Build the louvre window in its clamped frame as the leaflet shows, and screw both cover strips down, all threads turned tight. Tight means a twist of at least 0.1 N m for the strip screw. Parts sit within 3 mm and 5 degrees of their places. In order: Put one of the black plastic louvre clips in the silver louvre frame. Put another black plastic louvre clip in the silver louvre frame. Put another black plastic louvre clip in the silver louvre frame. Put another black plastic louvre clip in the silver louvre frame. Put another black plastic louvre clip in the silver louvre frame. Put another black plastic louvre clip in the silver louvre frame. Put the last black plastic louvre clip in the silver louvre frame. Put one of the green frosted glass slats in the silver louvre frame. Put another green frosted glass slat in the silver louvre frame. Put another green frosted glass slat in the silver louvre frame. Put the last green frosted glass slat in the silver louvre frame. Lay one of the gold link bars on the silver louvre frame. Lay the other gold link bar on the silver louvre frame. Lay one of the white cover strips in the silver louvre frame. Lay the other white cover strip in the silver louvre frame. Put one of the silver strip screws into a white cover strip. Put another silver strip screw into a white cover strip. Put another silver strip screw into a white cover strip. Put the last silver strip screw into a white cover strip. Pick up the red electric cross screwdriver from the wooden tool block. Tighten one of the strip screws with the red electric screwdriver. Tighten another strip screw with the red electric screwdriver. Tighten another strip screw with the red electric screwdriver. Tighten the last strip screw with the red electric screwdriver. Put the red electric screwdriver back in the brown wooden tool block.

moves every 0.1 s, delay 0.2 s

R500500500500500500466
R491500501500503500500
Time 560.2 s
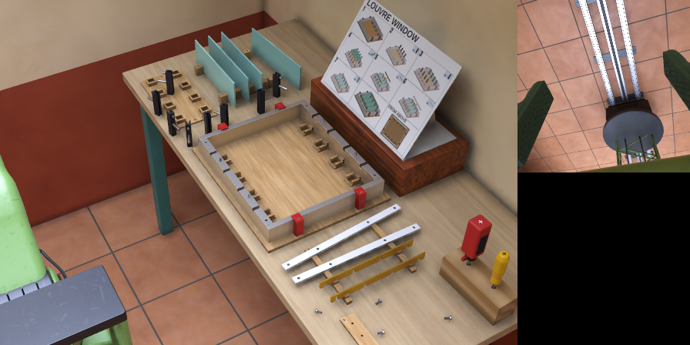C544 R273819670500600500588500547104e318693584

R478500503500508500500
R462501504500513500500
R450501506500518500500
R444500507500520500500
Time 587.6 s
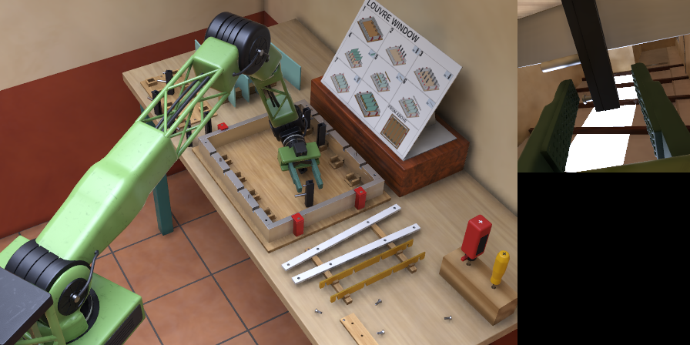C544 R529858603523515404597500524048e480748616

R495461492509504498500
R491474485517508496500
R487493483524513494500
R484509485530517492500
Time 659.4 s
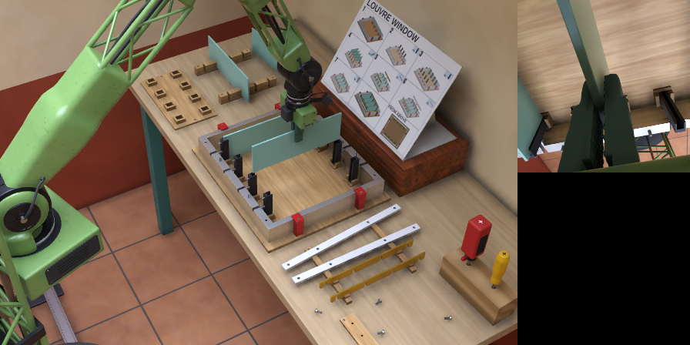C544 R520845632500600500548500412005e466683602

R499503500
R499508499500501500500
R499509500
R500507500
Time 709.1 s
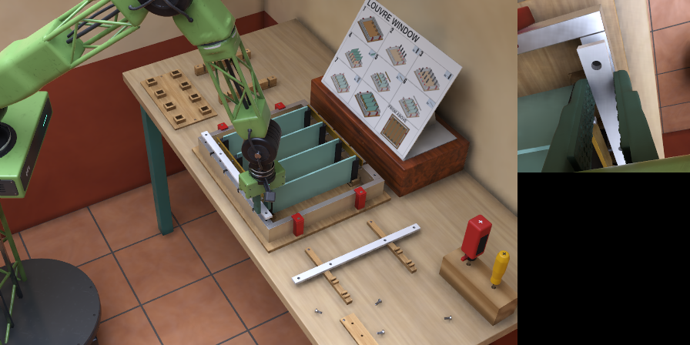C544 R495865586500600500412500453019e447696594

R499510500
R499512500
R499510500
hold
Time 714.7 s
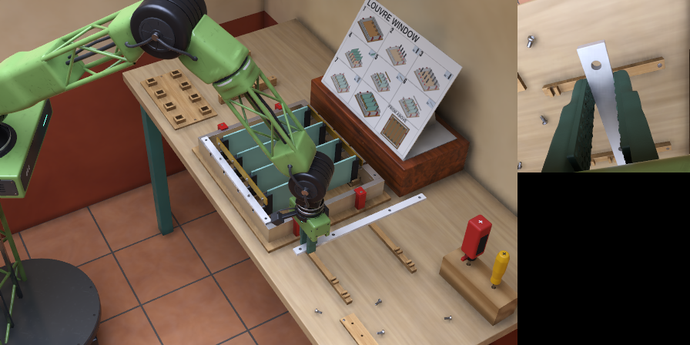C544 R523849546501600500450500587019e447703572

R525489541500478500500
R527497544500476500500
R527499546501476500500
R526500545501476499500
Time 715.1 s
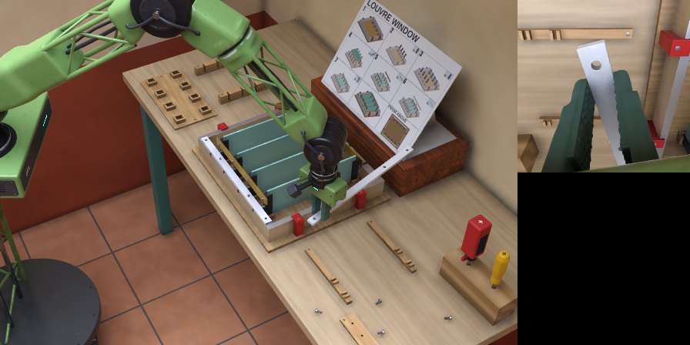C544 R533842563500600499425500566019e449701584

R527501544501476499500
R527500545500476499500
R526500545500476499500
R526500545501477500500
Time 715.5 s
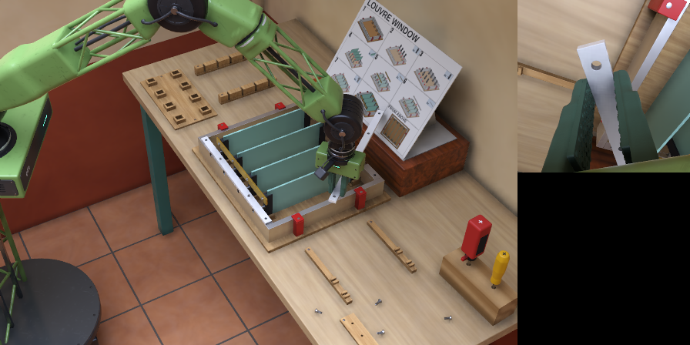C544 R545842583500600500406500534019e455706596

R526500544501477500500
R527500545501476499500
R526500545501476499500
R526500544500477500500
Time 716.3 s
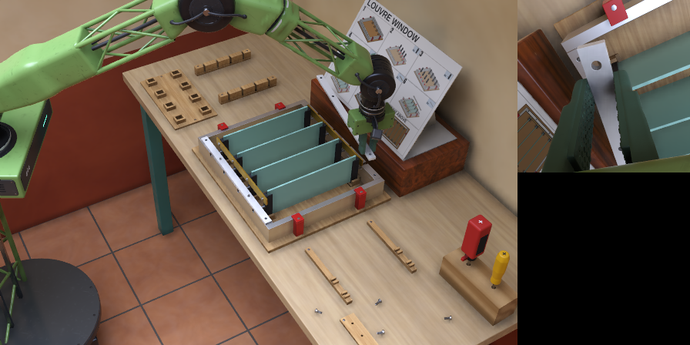C544 R568843621500600500407500464019e466723619

R508522513500493500500
R504524507500496499500
R501525504501498500500
R501526502
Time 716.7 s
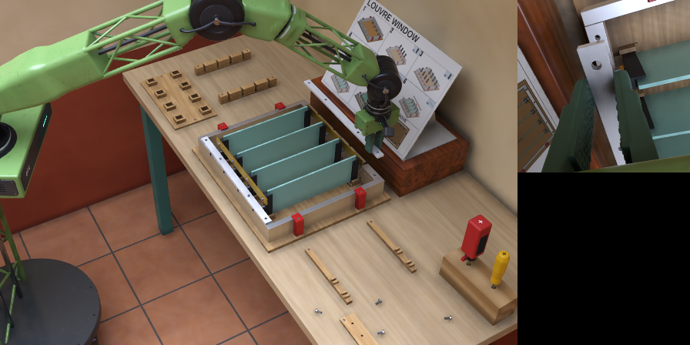C544 R572852627501600500412501452019e470732624

R500525500
R499521500
R500514500
R500507500
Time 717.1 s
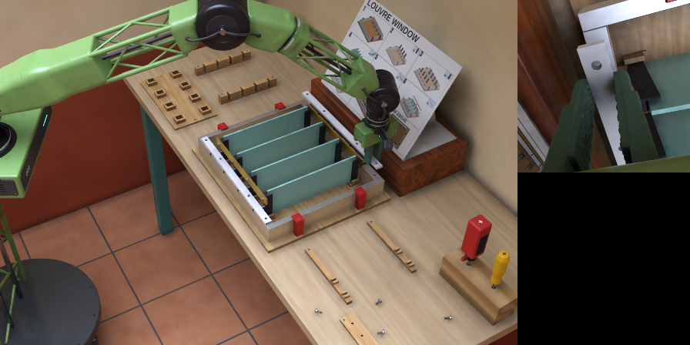C544 R572863628500600500412500452019e473739624

hold
hold
hold
R500505500
R500510501
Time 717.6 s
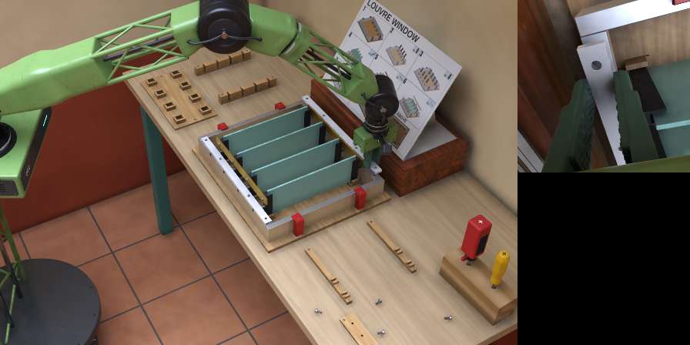C544 R572865628501600500412501452019e474740624

R500512501
R500509500
R500505500
hold
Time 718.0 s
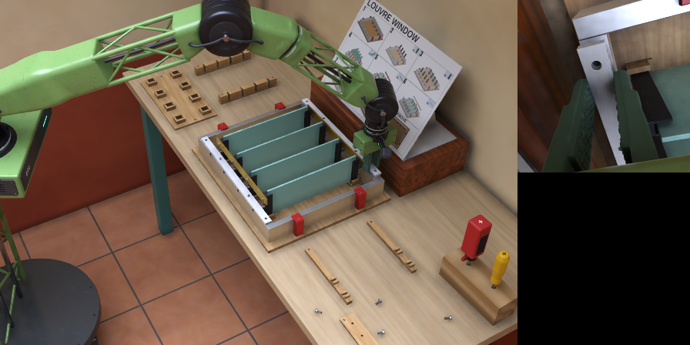C544 R572869628500600500412500452019e475743624

hold
hold
R500500500500500500511
hold
hold
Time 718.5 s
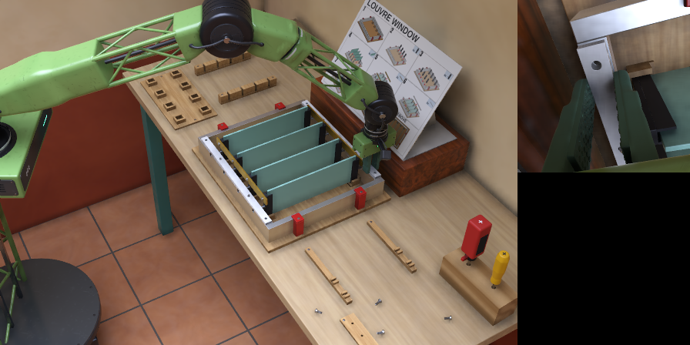C544 R572870628500600500412501452019e475743624

hold
R500498499
R500489495500502500500
R500481486500506500500
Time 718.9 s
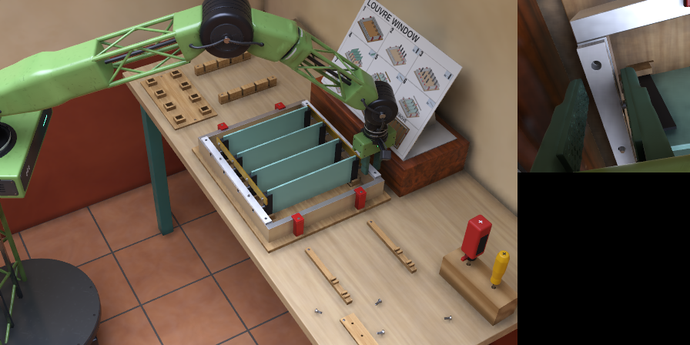C544 R572869628500600500412501452030e475743624

R499486466500514500500
R498497446500521501500
R498503436500525501500
R498502435500526500500
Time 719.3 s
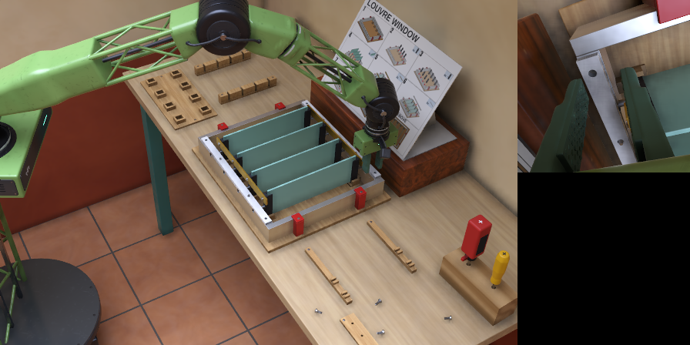C544 R571864617500600500406500466030e473739615

R498501436500526500500
R498502436500526500500
R498502436500526500500
R498502436500526500500
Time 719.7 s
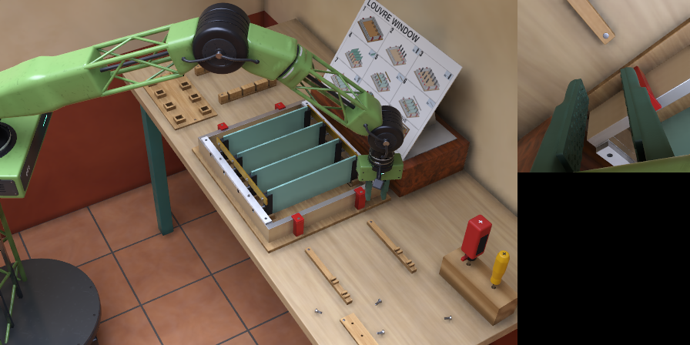C544 R570865589500600501400500505030e473741597

R498502435499526500500
R498502435499526500500
R498502436500526500500
R499503437500526500500
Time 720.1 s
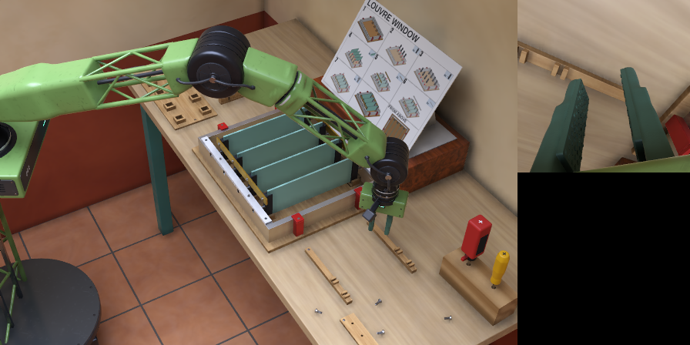C544 R569866560500600500410500543030e471745580

R499508440499524500500
R499514448499521500500
R499521466500514500500
R499523485500506499500
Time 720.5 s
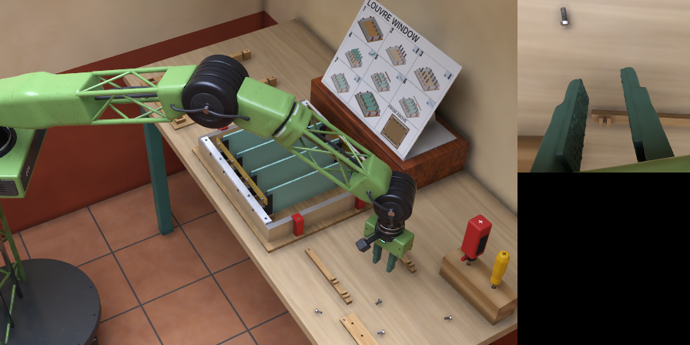C544 R568868533500600500433500574030e470756564

R500515496
R500504500499500500500
hold
hold
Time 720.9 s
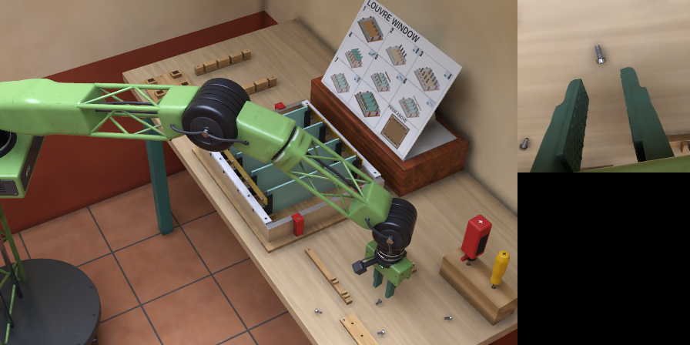C544 R568876527500600500440500580030e470761561

R500510500500500500489
R500519500
R500521500500499500500
R500516500
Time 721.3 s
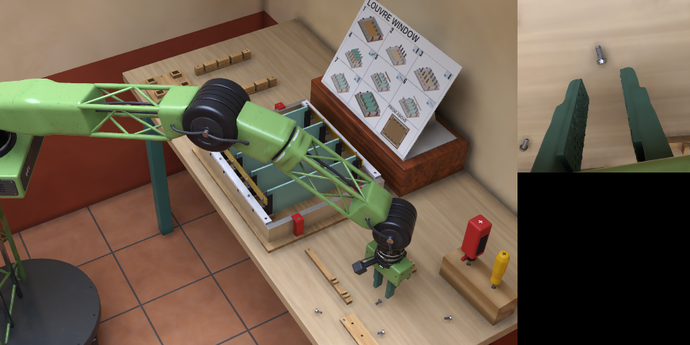C544 R568878527500600500440500580021e471764561

R500513500
R500514500500500500481
R500508500
hold
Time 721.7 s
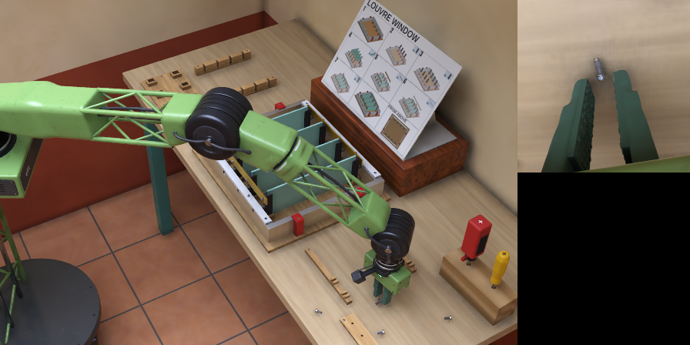C544 R568886527500600500439500579017e472768561

hold
R500498500
R500489500
R500481500
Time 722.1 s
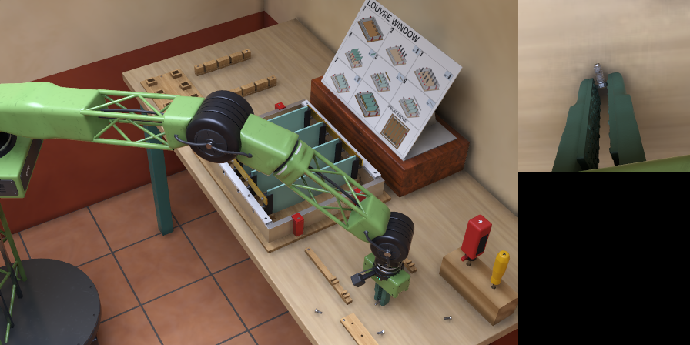C544 R568887527500600500439500579010e472768561

R500485500
hold
hold
hold
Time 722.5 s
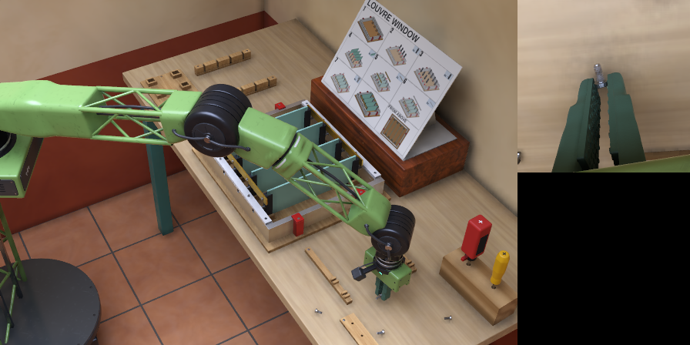C544 R568881527500600500439500579010e471765561

hold
hold
R500485500
R500470503501500500500
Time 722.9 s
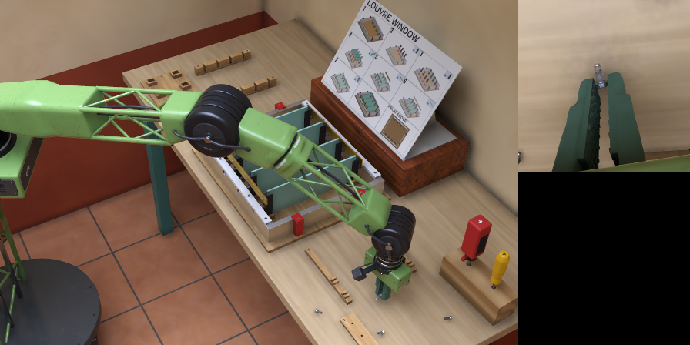C544 R568881527500600500439500579010e471765561

R498463519506497501500
R497469537512493501500
R498480554517489501500
R497490565521487501500
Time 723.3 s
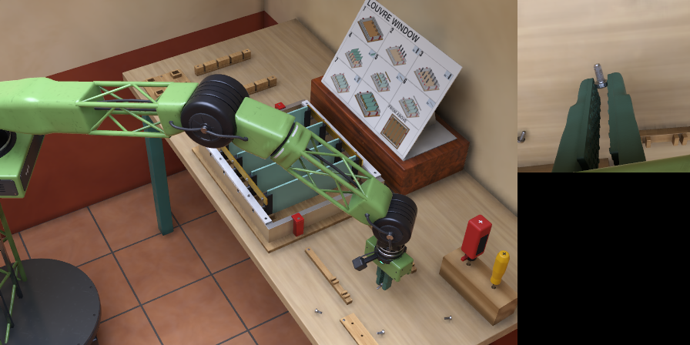C544 R568869532500600506437495577010e469754563

R498497571523486499500
R498496572525485497500
R499494572526486495500
R501496571527486494500
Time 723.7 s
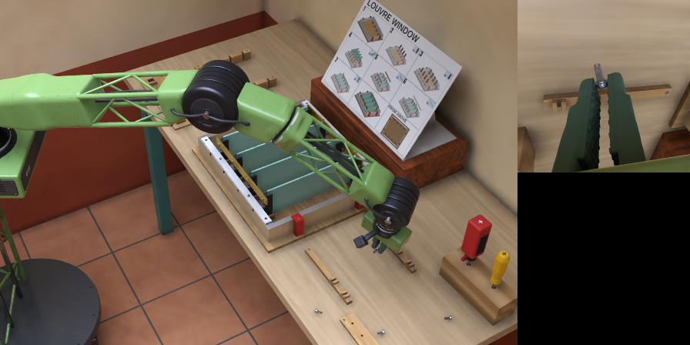C544 R567865561497594535423476558010e471753570

R502493571528487491500
R504493571529488489500
R506492569530489486500
R509491567531490483500
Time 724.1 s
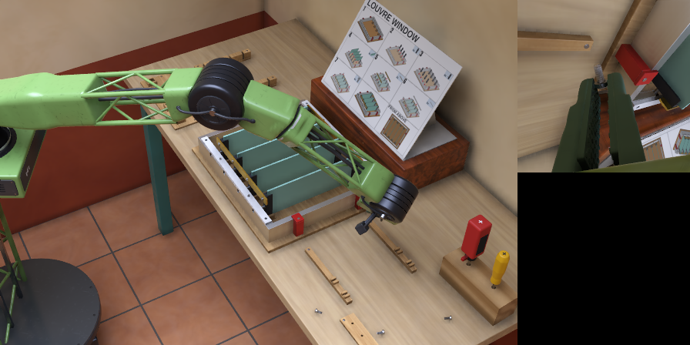C544 R568862592496574567410468529010e474758576

R511490562531492480500
R512492553529495480500
R510499537522498484500
R507506523515499489500
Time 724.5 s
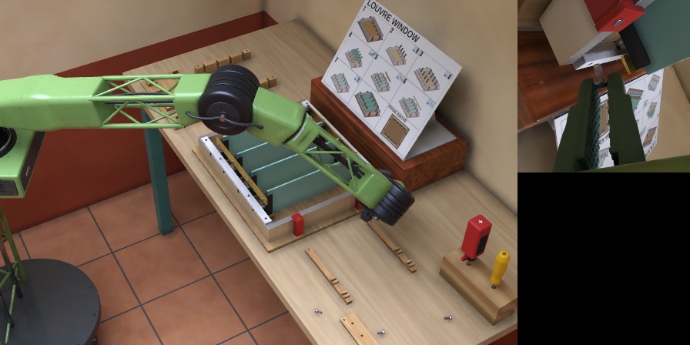C544 R572858620499540592401486505010e479771583

R504506510508500494500
R501503503
hold
hold
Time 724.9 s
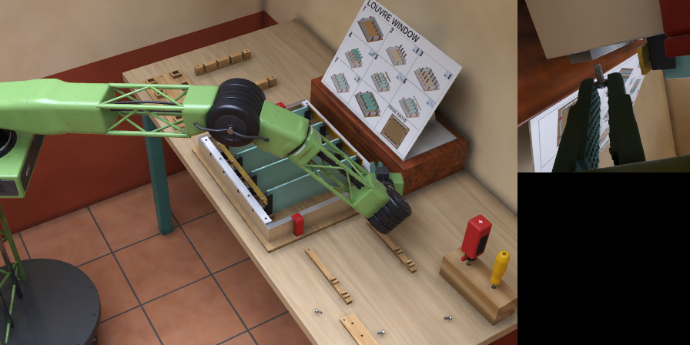C544 R575859628502522598400500502010e480778585

hold
hold
R500503501
R501507501
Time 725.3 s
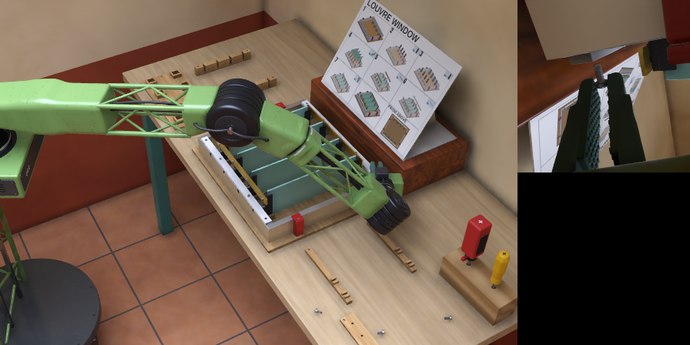C544 R574859629502522598400500503010e480778585

R501508501
R500507500
hold
hold
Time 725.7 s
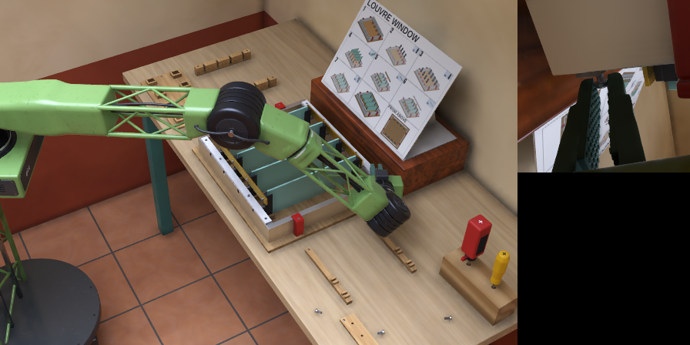C544 R575862629502522598400500503010e481781585

hold
R500500500500500500510
R500500500500500500507
hold
hold
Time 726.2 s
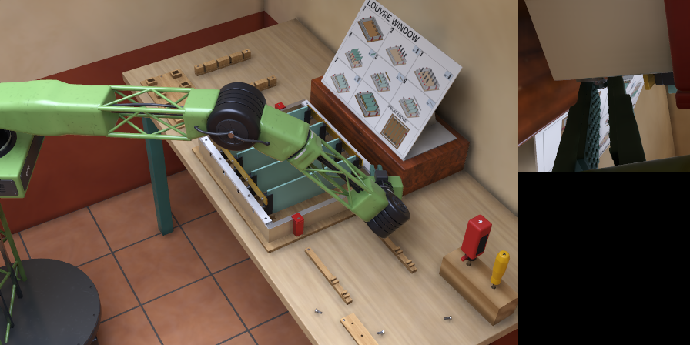C544 R575862629502522598400500503013e481781585

R500499500500500500513
R499489497498501502500
R496480492495501506500
R490485480488503515500
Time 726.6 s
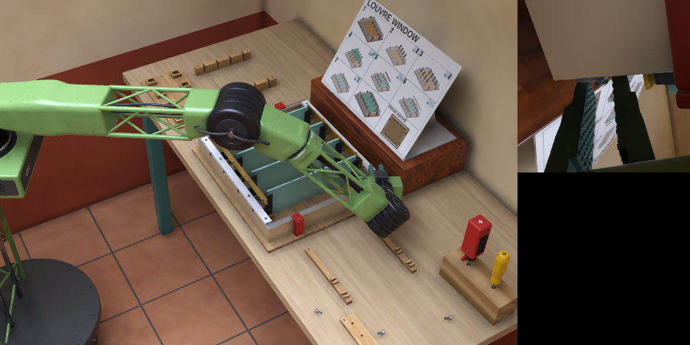C544 R575862629502522598400500503017e481781585

R485501468481506523500
R482506459478508526500
R482506455476510525500
R483507450475512524500
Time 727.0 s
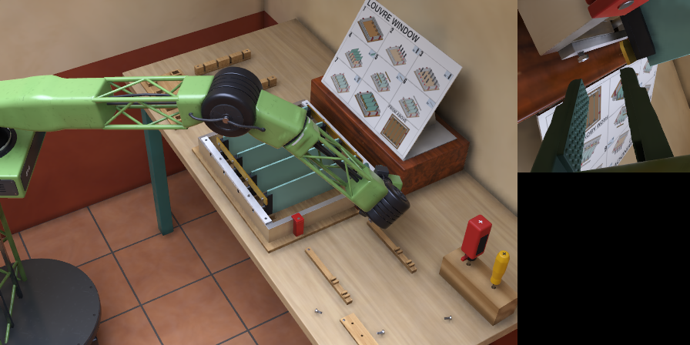C544 R571858621501538592403479510030e478766582

R484506445474514522500
R485507440473516519500
R486506437473518517500
R487505433473520515500
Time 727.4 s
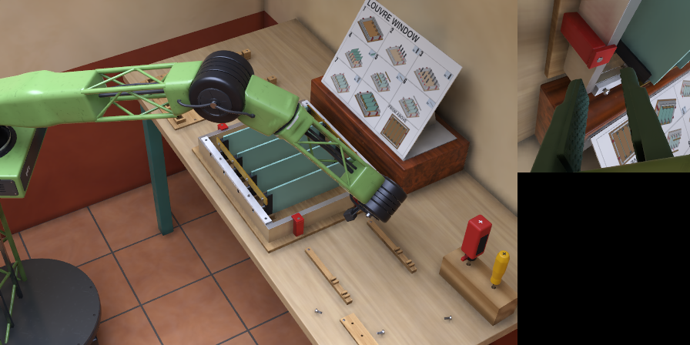C544 R562861596497571570423454544030e471749575

R490504431473521512500
R491503430474521509500
R492502429475521506500
R493503431476521504500
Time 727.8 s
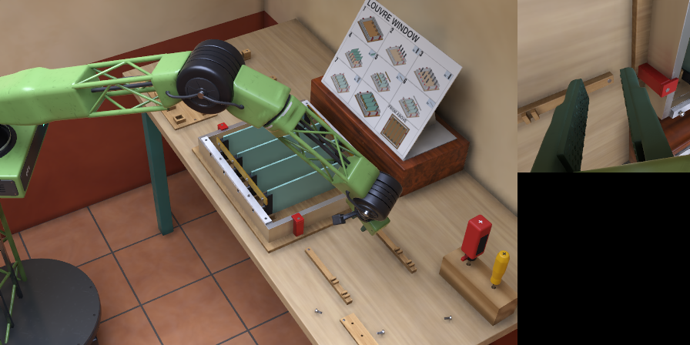C544 R557863566497592539451464580030e466740569

R495502437478520501500
R497501450483516500500
R498500465488511499500
R500501482493505499500
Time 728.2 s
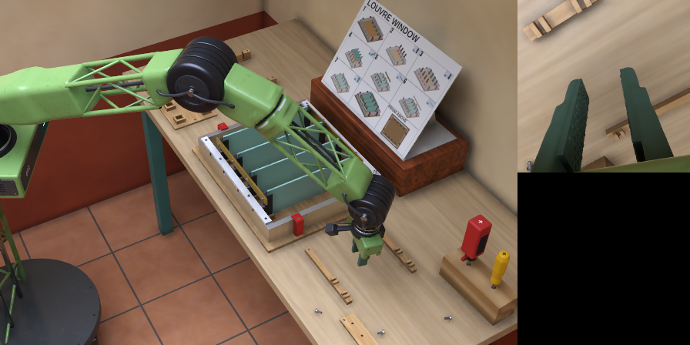C544 R553863538499600509481491598030e463736564

R500500495497501500500
hold
hold
B501499500
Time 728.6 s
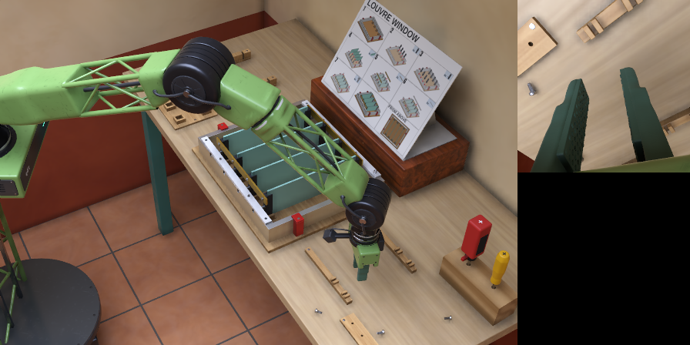C544 R553863531500600500487500599030e463736563

B505492500
B511479500
R500501498 B519466499
B525458498
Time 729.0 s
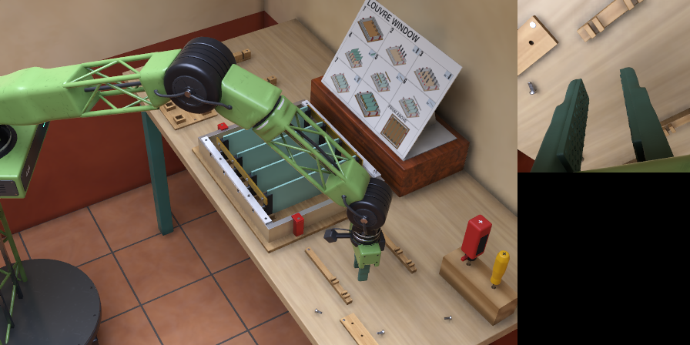C544 R554863530500600500487500599030e463736562

B526455499
B523460499
B517470499
B509483500
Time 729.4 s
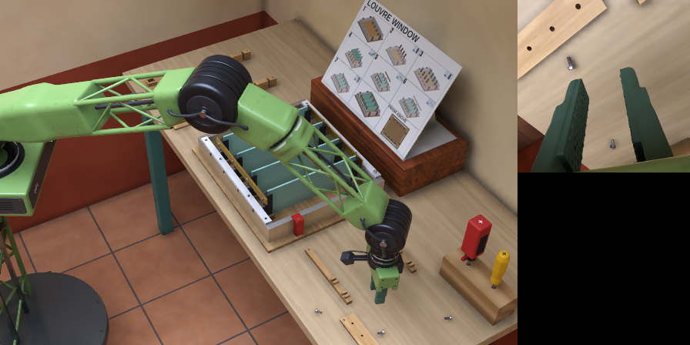C544 R564863509500600500488500599030e475736540

hold
hold
hold
hold
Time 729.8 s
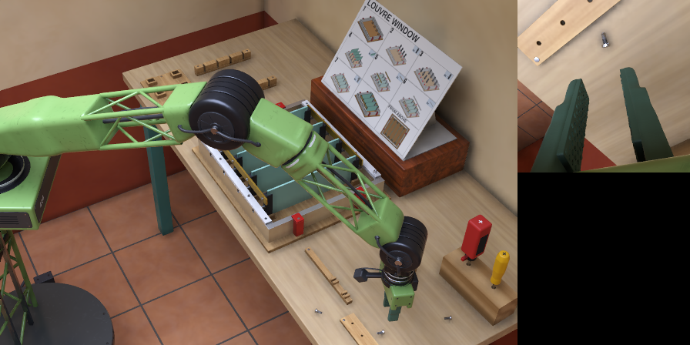C544 R568863503500600500488500599030e477736535

hold
hold
R500513500
R500526501
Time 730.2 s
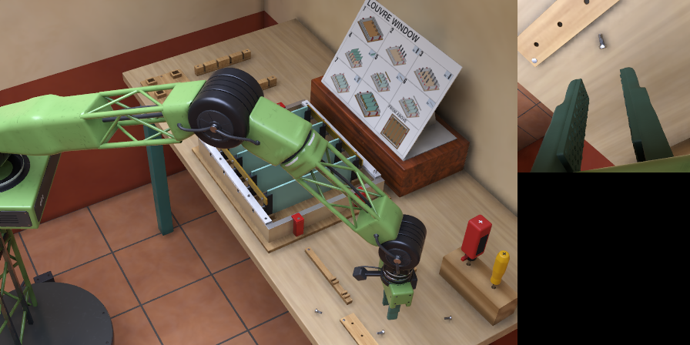C544 R567863503500600500488500599030e477736536

R500530501
R500523501
R500513500
hold
